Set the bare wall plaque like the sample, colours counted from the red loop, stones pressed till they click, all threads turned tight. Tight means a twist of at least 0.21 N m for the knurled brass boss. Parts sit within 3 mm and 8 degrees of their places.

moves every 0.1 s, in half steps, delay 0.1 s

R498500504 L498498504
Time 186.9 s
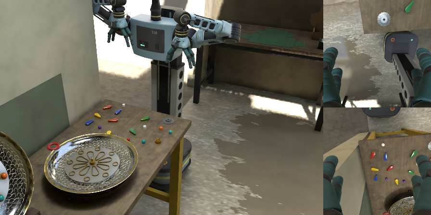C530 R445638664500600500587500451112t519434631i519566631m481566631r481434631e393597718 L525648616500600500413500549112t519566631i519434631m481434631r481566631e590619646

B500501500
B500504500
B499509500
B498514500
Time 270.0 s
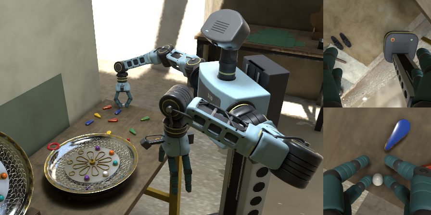C530 R447726644503596473401500490020t519482631i519518631m481517631r481485631e510644629 L512648415500600500472500596112t519566631i519434631m481434631r481566631e580618390

Rt500504500i500496500m500499499r500501499
Rt500504500i500496500m500500499r500500499
Rt500504500i500496500
Rt500504500i500496500
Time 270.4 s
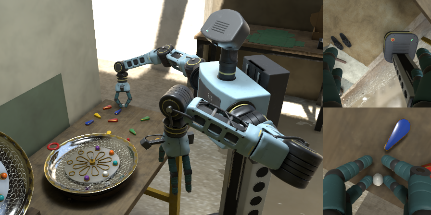C530 R446726644503596473401500490011t519486631i519513631m481517631r481485631e510644629 L512648414500600500472500596112t519566631i519434631m481434631r481566631e580618390

Rt500504500i500496500
Rt500504500i500496500
Rt500504500i500501500
Rt500504500
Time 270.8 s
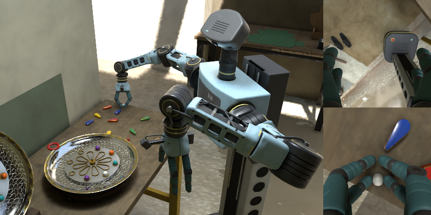C530 R446726644503596473401500490002t519491631i519509631m481517631r481485631e510644629 L512648415500600500472500596112t519566631i519434631m481434631r481566631e580618390

Ri500500501
R501496498t500502499i500493498m500494498r500507498
R501484498t500506496i500486494m500487495r500514494
R501470492t500509494i500481490m500480492r500520491
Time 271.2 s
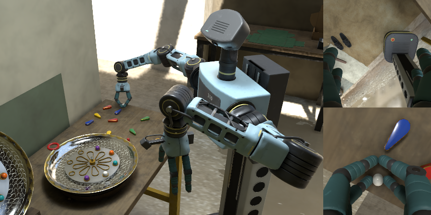C530 R446726644503596473401500490000t519494630i519508631m481517631r481486631e510644629 L512648415500600500472500596112t519566631i519434631m481434631r481566631e580618390

R495458461500496500500t500507496i500487493m500485494r500515493
R485452422500492500500t500500501i500497499m500495499r500504499
R475448383500488500500t500499501i500499500m500497499r500503499
R469448360500486500500t500499500
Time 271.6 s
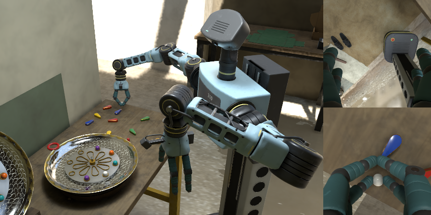C530 R445720637503596473401500488000t519494630i519506630m481516631r481487631e512643631 L512648415500600500472500596112t519566631i519434631m481434631r481566631e580618390

R466448345500484500500
R467450339500482500500i500498499
R468452337498480499500t500503499i500495498m500493498r500507498
R468454337498480499500t500508497i500488494m500485495r500515494
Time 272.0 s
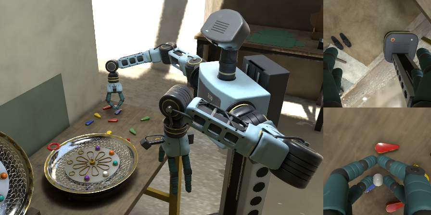C530 R439712614506596474402500479000t519493630i519507630m481516631r481486631e511641630 L512648414500600500472500596112t519566631i519434631m481434631r481566631e580618390

R466456337498478499500t500511495i500484491m500481492r500519491
R466458337497478501500t500504498i500493496m500490496r500510496e430500456
R466462337499478502500t500499501i500500499m500497499r500504499e423494446
R466464337499478502500t500499500
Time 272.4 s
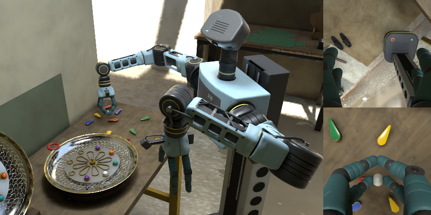C530 R434706588509596475405501468000t519494630i519506630m481516631r481487631e503642625 L512648414500600500472500596112t519566631i519434631m481434631r481566631e580618390

R466466337500478500500t500499500
R467470335500478500500r500504498
R465474334498478499500t500505498i500492497m500489496r500511495
R466480332497480501500t500510496i500485493m500482493r500518492
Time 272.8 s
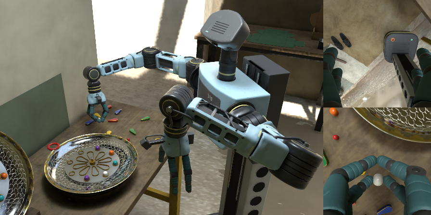C530 R428701562512596476410501456000t519493630i519507629m481517631r481486631e490641614 L512648414500600500472500596112t519566631i519434631m481434631r481566631e580618390

R466488332499480502500t500510495i500484492m500481492r500519491
R465496334499482502500t500503498i500494497m500490496r500509496e436500361
R467512339499482502500t500499500i500501500m500496499r500503499
R469526349499484502500t500499500
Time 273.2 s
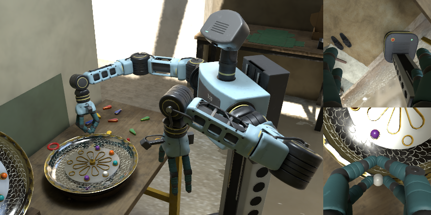C530 R422699536515596478415501447000t519494629i519505629m481516631r481487631e478642595 L512648414500600500472500596112t519566631i519434631m481434631r481566631e580618390

R478538381499488502500t500499500
R485544416
R492536456t500505498i500493497m500489496r500511496
R497524481t500510496i500486493m500482492r500518492
